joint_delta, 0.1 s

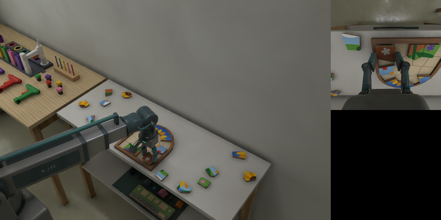R joints 16 86 63 63 0 -86 -18, 611 -164 44, 0 0 -100, -3 100 0, 48. Torso joints 603. Base. Camera -45 -809 1116, 57 48 -66, 63 -78 -2

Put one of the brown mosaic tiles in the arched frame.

R500491500500499509499495
